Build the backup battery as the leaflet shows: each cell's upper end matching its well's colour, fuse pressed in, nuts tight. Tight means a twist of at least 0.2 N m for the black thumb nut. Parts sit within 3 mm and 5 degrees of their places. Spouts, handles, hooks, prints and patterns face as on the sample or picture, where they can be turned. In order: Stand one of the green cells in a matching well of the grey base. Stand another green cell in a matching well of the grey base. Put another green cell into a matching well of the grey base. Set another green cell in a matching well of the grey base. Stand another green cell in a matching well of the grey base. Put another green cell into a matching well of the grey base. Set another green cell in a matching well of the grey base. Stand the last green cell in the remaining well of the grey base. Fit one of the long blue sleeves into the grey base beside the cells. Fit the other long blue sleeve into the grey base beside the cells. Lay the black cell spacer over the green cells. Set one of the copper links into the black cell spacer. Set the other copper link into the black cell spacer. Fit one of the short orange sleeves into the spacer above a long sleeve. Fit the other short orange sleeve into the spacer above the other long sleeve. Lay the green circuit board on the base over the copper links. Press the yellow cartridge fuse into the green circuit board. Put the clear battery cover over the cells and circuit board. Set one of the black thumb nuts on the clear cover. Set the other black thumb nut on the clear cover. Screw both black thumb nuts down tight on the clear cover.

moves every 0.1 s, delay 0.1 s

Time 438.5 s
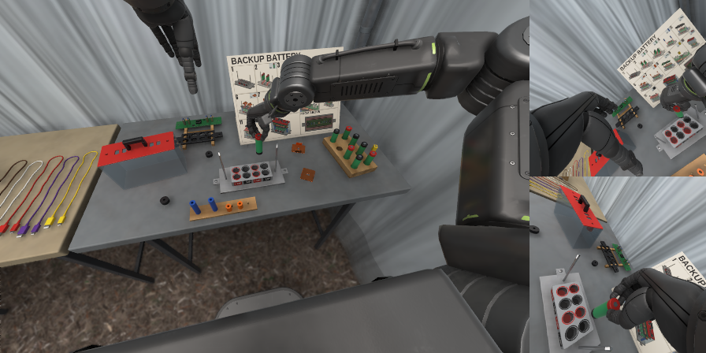C553 R496583347501600500430501571014t512527604i520553605m504553605r492535548l482534544e585523308 L472532329500600500520500402080t513510603i518411604m503410605r489410602l476412586e419486255

R457529471500504501500
R467535479499504501500
R479532488
R489523493
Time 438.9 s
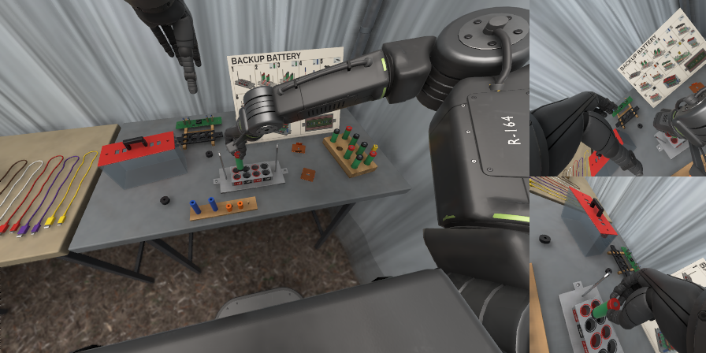C553 R483592338501600500433501575014t512527604i520553605m504553605r492535548l482534544e571523313 L472532329500600500520500402080t513510603i518411604m503410605r489410602l476412586e419486255

hold
R499505498
hold
hold
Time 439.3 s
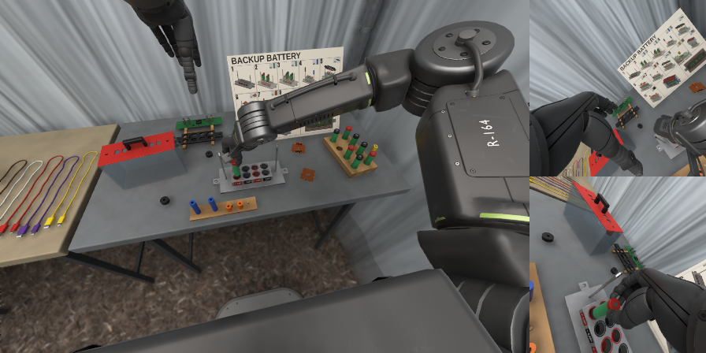C553 R480597337501600500434501575014t512527604i520553605m504553605r492535548l482534544e567527315 L472532329500600500520500402080t513510603i518411604m503410605r489410602l476412586e419486255

Rt501515495r500501499l500501499
hold
hold
hold
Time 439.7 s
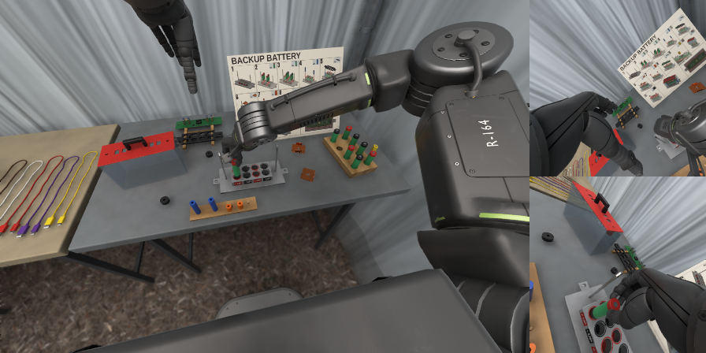C553 R481597337501600500434501575014t512527604i520553605m504553605r492535547l482535543e567527315 L472532329500600500520500402080t513510603i518411604m503410605r489410602l476412586e419486255

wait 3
R501499500
hold
hold
R501499499
hold
hold
R498500499
R497501499499501500500
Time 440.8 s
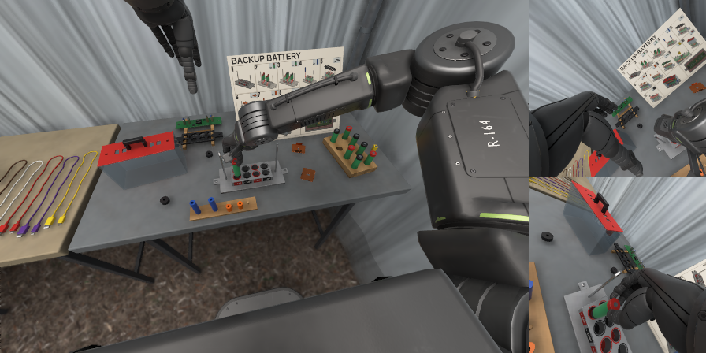C553 R481597337501600500434501575014t512527604i520553605m504553605r492536547l482535543e568527315 L472532329500600500520500402080t513510603i518411604m503410605r489410602l476412586e419486255

R497501499
R498501499
R500501499
R500502499
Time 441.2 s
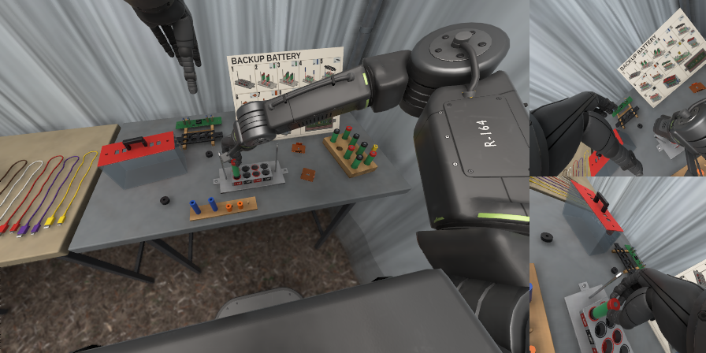C553 R480598337501600499435501576014t512527604i520553605m504553605r492536547l482535543e567527315 L472532329500600500520500402080t513510603i518411604m503410605r489410602l476412586e419486255

R500504499e497501501
R500507499e497501501
R500510499
R500512499
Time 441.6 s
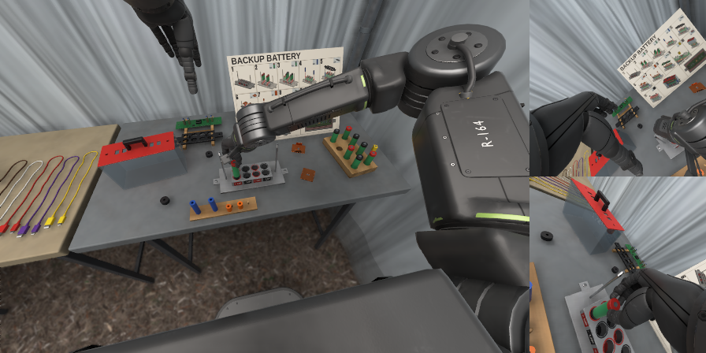C553 R480599337501600499435501576014t512527604i520553605m504553605r492536547l482535543e566528316 L472533329500600500520500402080t513510603i518411604m503410605r489410602l476412586e419486255

R500512499
R501511499
R501507499
hold
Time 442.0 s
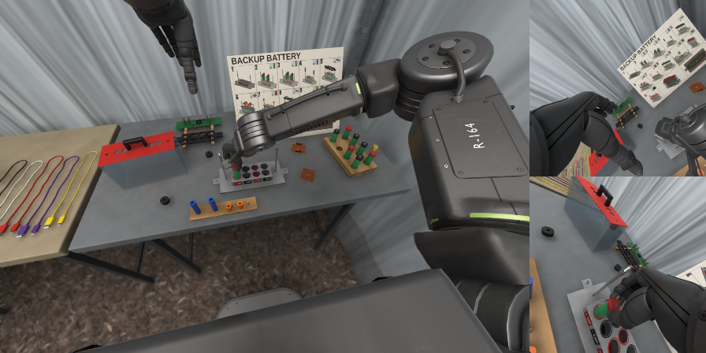C553 R480603337501600499434501576014t512527604i520553605m504553605r492536547l482535543e565530316 L472533329500600500520500402080t513510603i518411604m503410605r489410602l476412586e419486255

Ri498489496m501493497
hold
hold
Rt501508498i499495499m500497499
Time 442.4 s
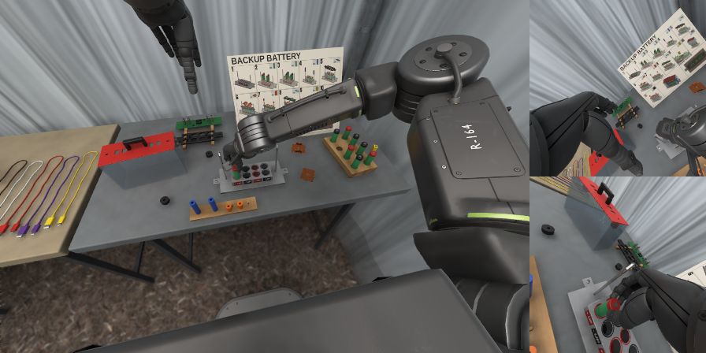C553 R480604337501600499435501576014t512527604i520553605m505553605r492536547l482535543e565531317 L472533329500600500520500402080t513510603i518411604m503410605r489410602l476412586e419486255

Rt500501500i500501500m499500500
Rt500499500i500501500m499501500
Rt500499500i500502500m500501500
Rt500498500i500502500m500502500
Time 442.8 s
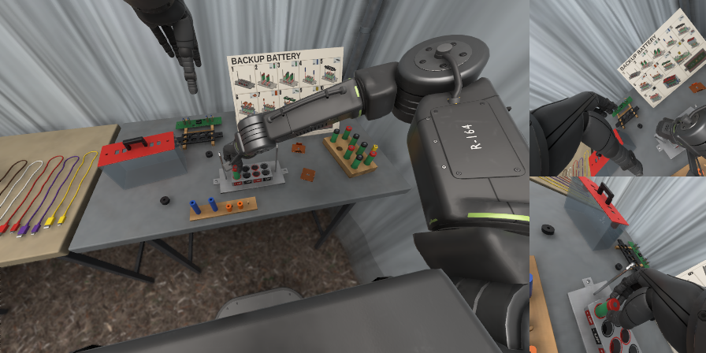C553 R480604337501600499435501576016t511525604i520555605m504554605r492536547l482535543e565531317 L472533329500600500520500402080t513510603i518411604m503410605r489410602l476412586e419486255

Rt500498500i500503500m500503500
Rt501495500i500504500m500505500r500500502l500499503
Rr500499503
Rm501502500r500498506l501498505
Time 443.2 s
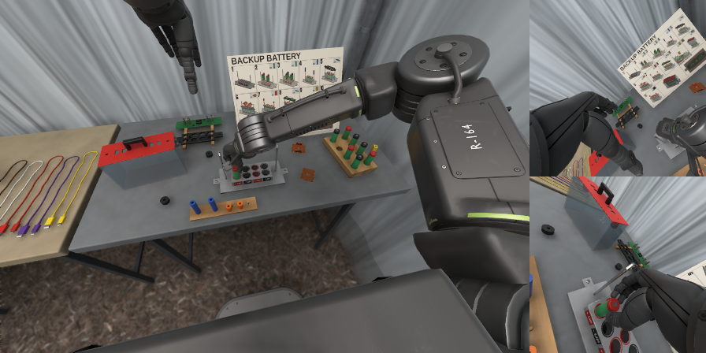C553 R480604337501600499435501576023t512522604i520558605m504557605r492535547l482535543e565531317 L472533329500600500520500402080t513510603i518411604m503410605r489410602l476412586e419486255

Rr500499505l500500503
Rr500500503l500500502
Rr500500502l500500501
R500499499r500500502l500500501
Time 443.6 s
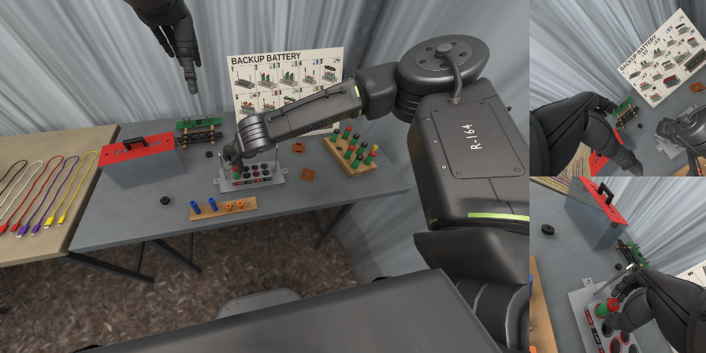C553 R480604337501600499435501576027t512520604i520560605m505559605r492534554l482534548e565531317 L472533329500600500520500402080t513510603i518411604m503410605r489410602l476412586e419486255

Rl501499502
R500494499
R501487499r500500501
R506474500
R514460502500499500500
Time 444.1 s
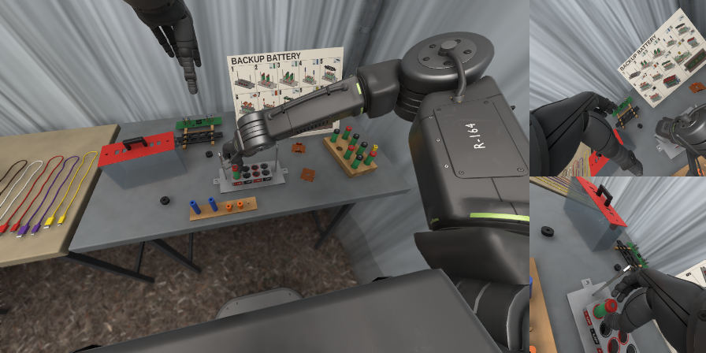C553 R480602337501600499435501576027t512520604i520560605m505559605r492534555l482533550e566530316 L472533329500600500520500402080t513510603i518411604m503410605r489410602l476412586e419486255

R526452503500498500500e530473484
R538451503e541474479
R549460501500497500500e551482475
R558474498
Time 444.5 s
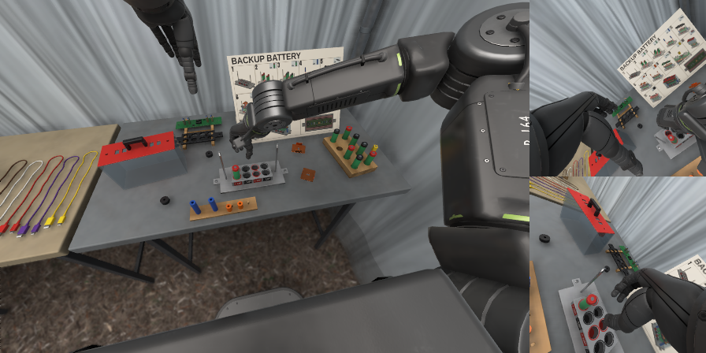C553 R489587338501600499433501575027t512520604i520560605m505559605r492534556l482533550e575522312 L472532329500600500520500402080t513510603i518411604m503410605r489410602l476412586e419486255

R564487496500497500500
R568495496
R569498499500498500500e560518462
R569500503500498499500e555520460
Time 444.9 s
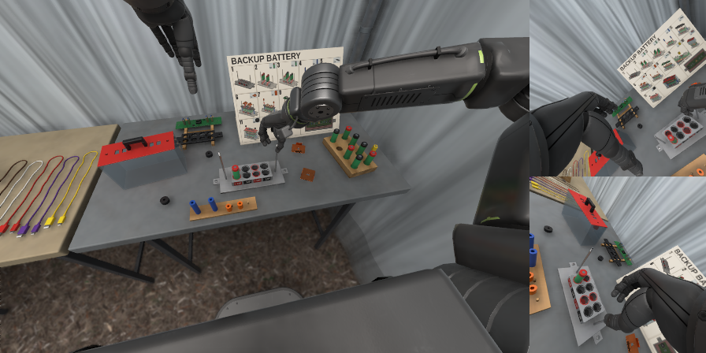C553 R510582338500600499431500573027t512520604i520560605m505559605r492534556l482533550e595522302 L472532329500600500520500402080t513510603i518411604m503410605r489410602l476412586e419486255

R568500507501498499500e549524459
R567501511501497499500e542525460
R567500516
R566500520500498500500
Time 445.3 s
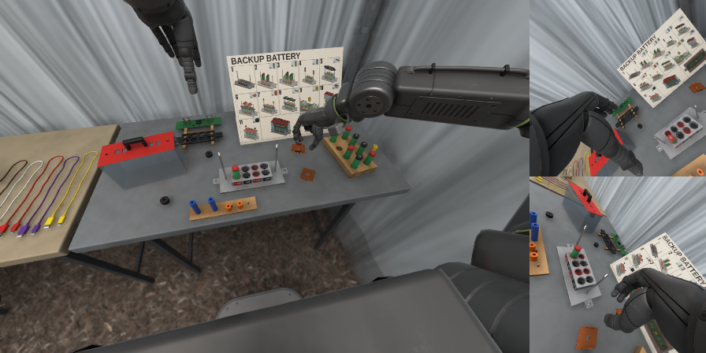C553 R533582341500600500429500571027t512520604i520560605m505559605r492534556l482533550e612530288 L472532329500600500520500402080t513510603i518411604m503410605r489410602l476412586e419486255

R564500524500498500500
R562500527500498499500
R560502530500498499500
R558507532501498499500
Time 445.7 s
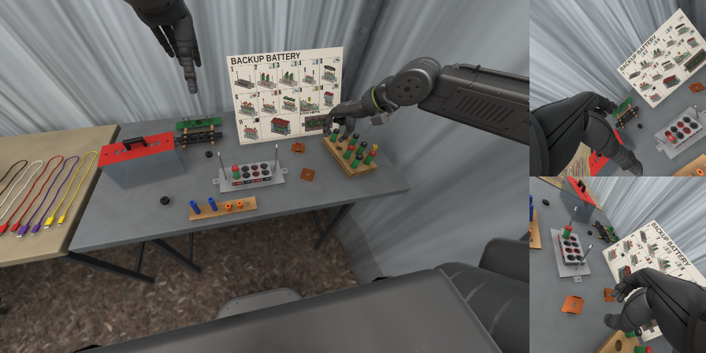C553 R554582350500600500428500569027t512520604i520560605m505559605r492534556l482533550e620538279 L472532329500600500520500402080t513510603i518411604m503410605r489410602l476412586e419486255

R553517529501498499500
R546530522501498499500e500506501
R535536514501498499500e499505503
R522534507
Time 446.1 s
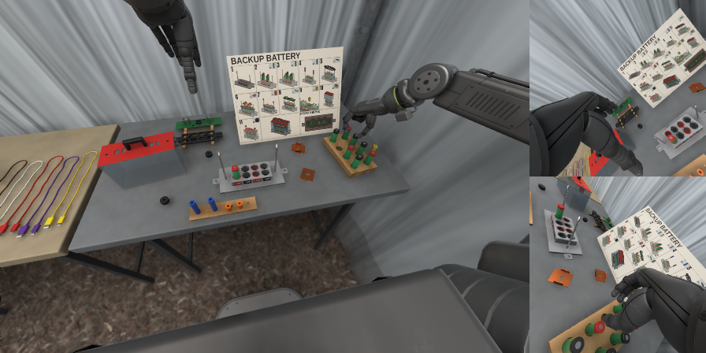C553 R571589359499600500426500567027t512520604i520560605m505559605r492534556l482533550e621541277 L472532329500600500520500402080t513510603i518411604m503410605r489410602l476412586e419486255

R511525503
hold
R501505499
hold
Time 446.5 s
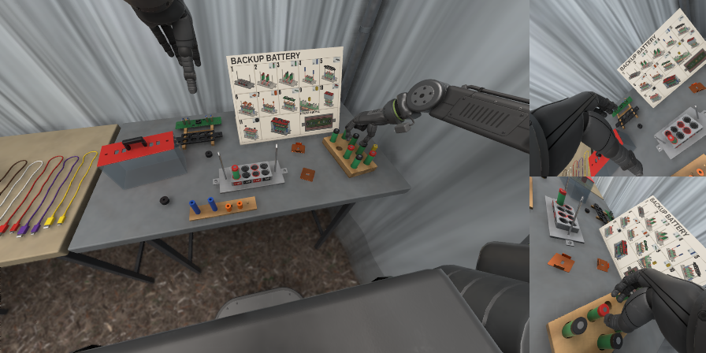C553 R576597360500600500425500566027t512520604i520560605m505559605r492534556l482533550e621542278 L472532329500600500520500402080t513510603i518411604m503410605r489410602l476412586e419486255

hold
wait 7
R498498499
hold
hold
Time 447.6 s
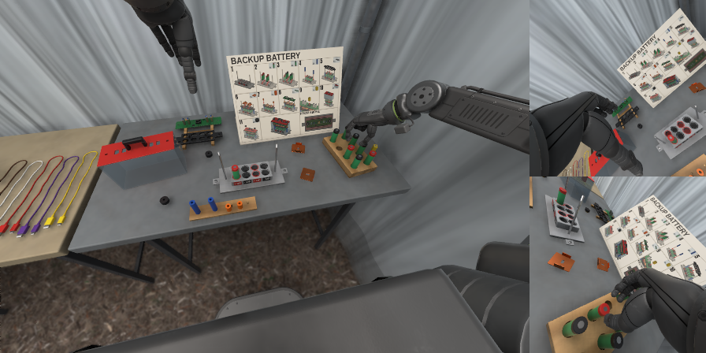C553 R576597360500600500425500566027t512520604i520560605m505559605r492534556l482533550e621542278 L472532329500600500520500402080t513510603i518411604m503410605r489410602l476412586e419486255

hold
hold
R499505498
R499510498
R499515498
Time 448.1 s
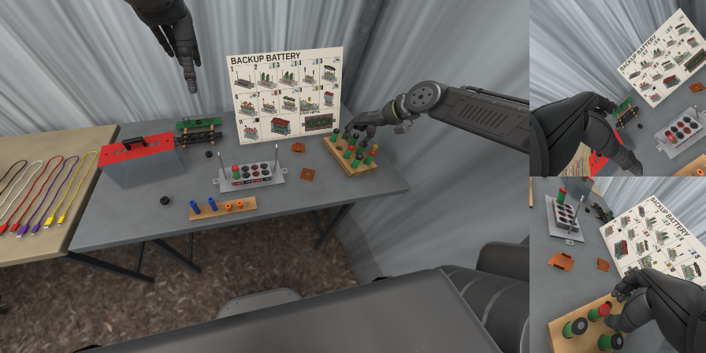C553 R575598360500600501425500566027t512520604i520560605m505559605r492534556l482533550e621542278 L472532329500600500520500402080t513510603i518411604m503410605r489410602l476412586e419486255

R499516498
R500514498
R500512498
R500507499
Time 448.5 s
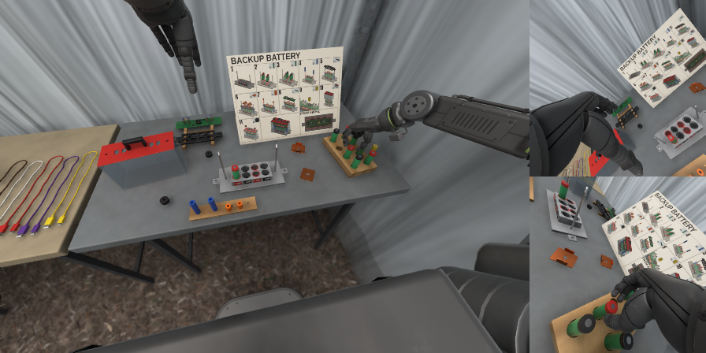C553 R575603360500600500425500566027t512520604i520560605m505559605r492534556l482533550e621543278 L472532329500600500520500402080t513510603i518411604m503410605r489410602l476412586e419486255

R499504499
hold
hold
hold
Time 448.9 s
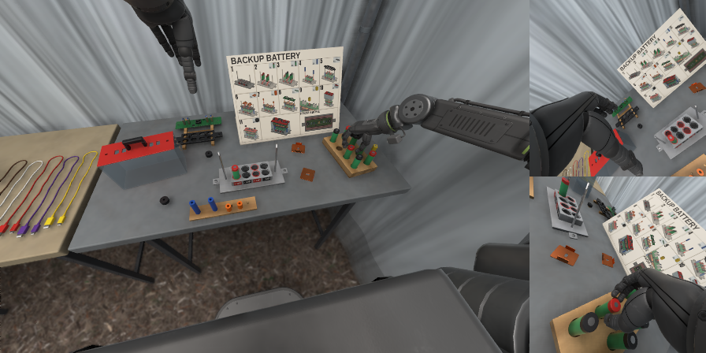C553 R575605360500600500425500566027t512520604i520560605m505559605r492534556l482533550e621544279 L472532329500600500520500402080t513510603i518411604m503410605r489410602l476412586e419486255

Rt500502500i500497500m500497500
Rt500505500i500495500m500495500
Ri500495500
Rt500504500i500495500m500496500
Rt500501500i500498500m500499500
Rt501507498i499496499m500496499r500500499l500500499
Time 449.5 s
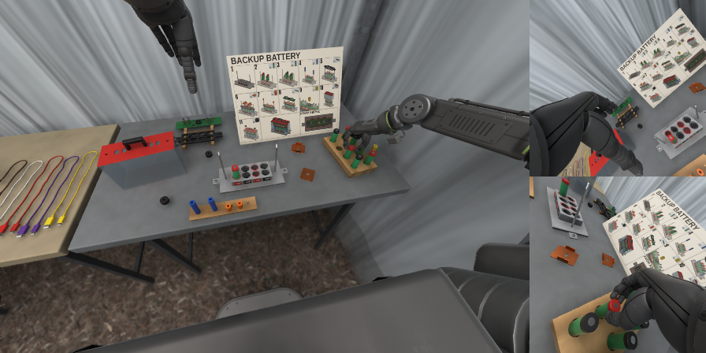C553 R575605360500600500425500566018t512524604i520554605m505555605r492534556l482533550e621544279 L472532329500600500520500402080t513510603i518411604m503410605r489410602l476412586e419486255

Rt501513496i499494498m499494497r500500497l500500498
Rt501514496i499494498m499493497
R499497499t501514496i499492498m500492497l501500498
R499491499r500500498l501500498
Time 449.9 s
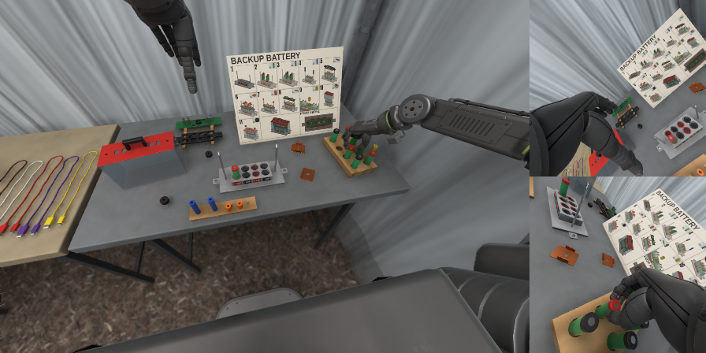C553 R575605360500600500425500566014t513526604i520552605m505553605r492534553l482533548e621544279 L472532329500600500520500402080t513510603i518411604m503410605r489410602l476412586e419486255

R499484499m500492497r500500498
R499476498t501514495r500500498l500500498
R499469498t501515495r500500498l500500498
R499457499i498493497m500492497r500500498
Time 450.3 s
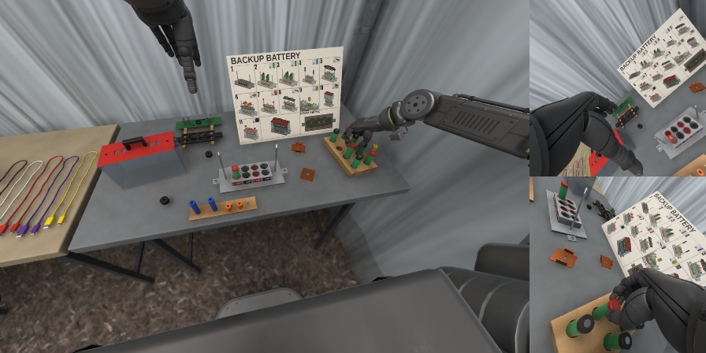C553 R575601360500600501425500566014t513526604i520552605m505553605r492534551l483533546e621543278 L472532329500600500520500402080t513510603i518411604m503410605r489410602l476412586e419486255

R499445499t501515495r500500498l500501498
R498435499
R494432497
R480441493499499500500r499501499l500501499
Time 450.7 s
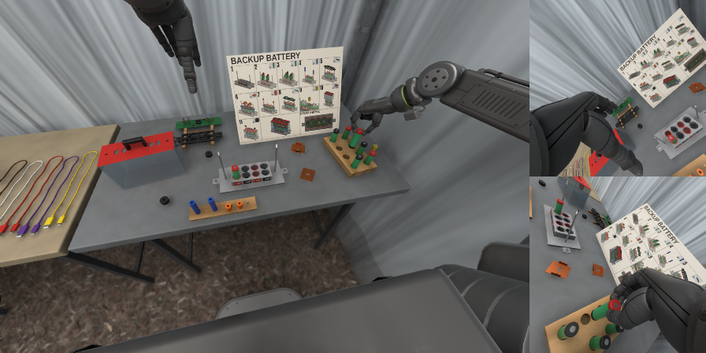C553 R575585360500600501425500566014t513526604i519552605m505553605r492534549l482534544e621541277 L472532329500600500520500402080t513510603i518411604m503410605r489410602l476412586e419486255

R463454489
R446471486
R436485484500500500500e488484516
R432495482t500515495r500501499e486482517
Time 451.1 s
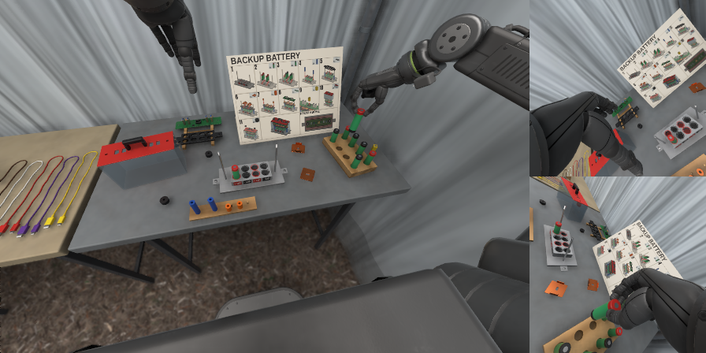C553 R565568358500600500425500566014t513526604i519552605m505553605r491534548l482535543e619536280 L472532329500600500520500402080t513510603i518411604m503410605r489410602l476412586e419486255

R431498481
R431499481
R430500481
R429500481e469478528
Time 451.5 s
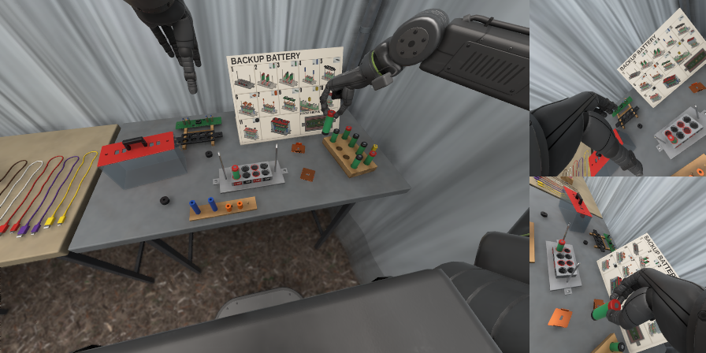C553 R543567352501600500425501566014t512526604i519552605m505553605r492535547l482535543e614530286 L472532329500600500520500402080t513510603i518411604m503410605r489410602l476412586e419486255

R430500481e464476529
R430499481e459475529
R430500481e457477528
R432505482e452480528
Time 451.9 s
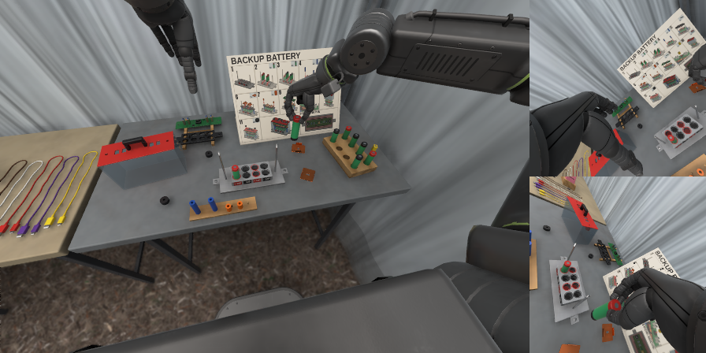C553 R520567346501600500425501566014t512526604i519552605m505553605r492535547l482535543e603522295 L472532329500600500520500402080t513510603i518411604m503410605r489410602l476412586e419486255

R436513483e451485526
R451530487e460496523
R469544491
R485545495
